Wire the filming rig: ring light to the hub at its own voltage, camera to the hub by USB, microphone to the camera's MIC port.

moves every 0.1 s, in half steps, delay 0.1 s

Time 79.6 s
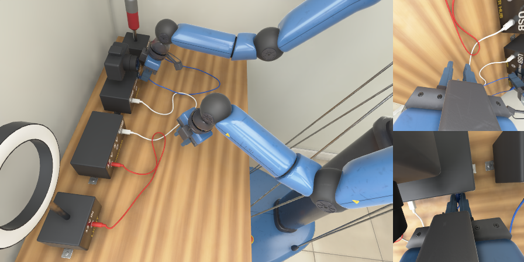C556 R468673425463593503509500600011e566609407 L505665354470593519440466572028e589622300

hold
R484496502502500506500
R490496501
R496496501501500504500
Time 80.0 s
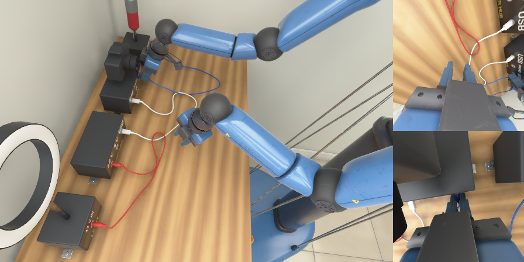C556 R468673425463593504509500600011e567610407 L505665354470593519439466572028e589622300

R502498499501500502500
R504498499
hold
hold
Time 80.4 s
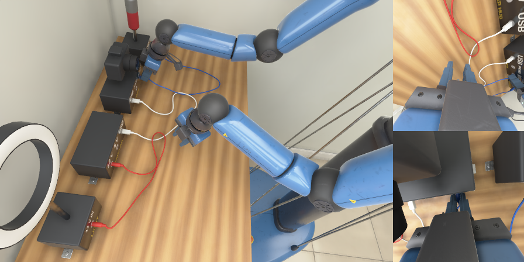C556 R468673424463593504510500600011e568611406 L504665354470593519439466572028e589622300

R501498498500500500540 L502498499500500500540
R499498498500500500540 L502498499500500500540
R500498500500500500540 L500500500500500500540
R502498499498500501540 L500500500500500500540
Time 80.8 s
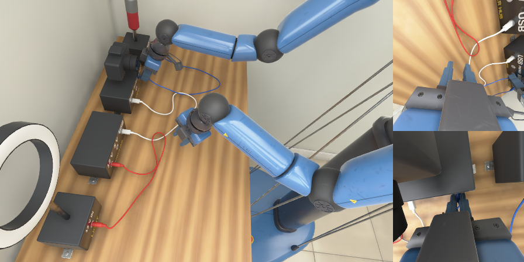C556 R468673424463593504510500600013e568610406 L505665354470593519439466572028e589622300

R502498499498500501540 L500500500500500500540
R502498499500500500540 L500500500500500500540
R506486500502500499540 L500500500500500500534
R516472498500500500540
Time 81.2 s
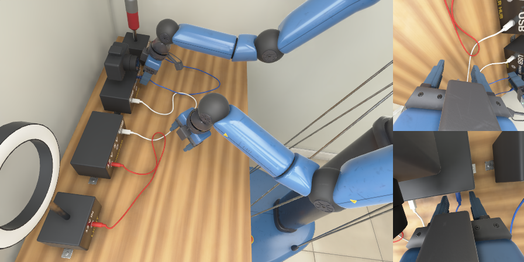C556 R468672424462593504510500600055e569611406 L505665354470593519439466572071e589622300

R538452496500500500532 L502498499
R561440494
R577458492
R583484493
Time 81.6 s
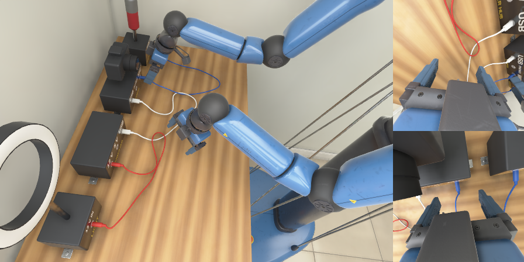C556 R477661423462592504510500600094e580617404 L505665354470594519439466572094e589622300

R561498494
R532502498
R512502499
hold
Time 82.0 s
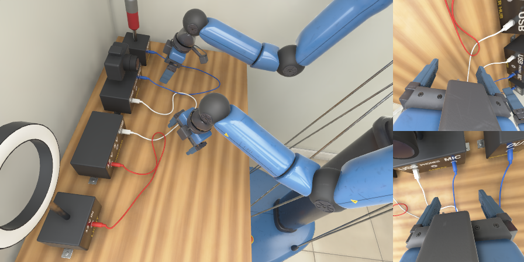C556 R489661422462593504510500600094e588620403 L505665354470593519439466572094e589622300

R500500500
hold
hold
hold
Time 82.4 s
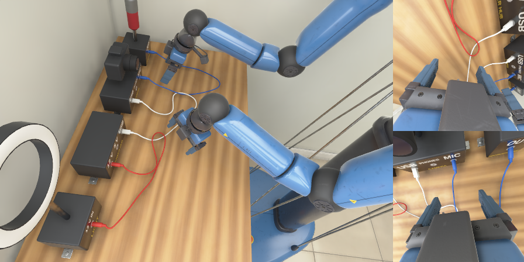C556 R489661422463593504510500600094e588620403 L505665354470593519439466572094e589622300

hold
hold
hold
hold
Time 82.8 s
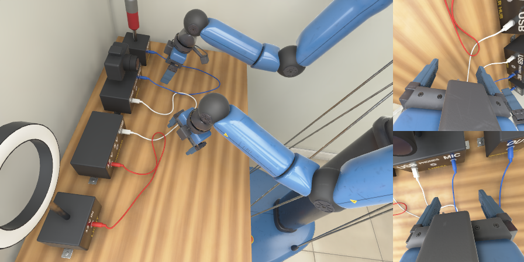C556 R489661422463593504510500600094e588620403 L505665354470593519439466572094e589622300

hold
hold
hold
hold
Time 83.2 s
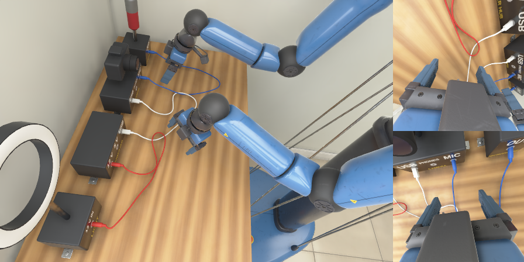C556 R489661422463593504510500600094e588620403 L505665354470593519439466572094e589622300

hold
hold
hold
hold
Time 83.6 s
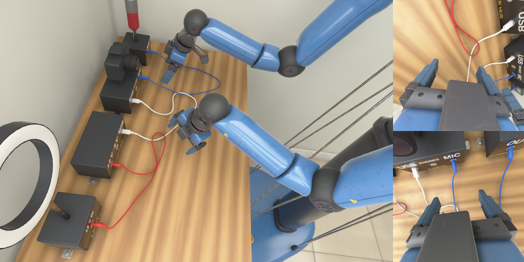C556 R489661422463593504510500600094e588620403 L505665354470593519439466572094e589622300

done
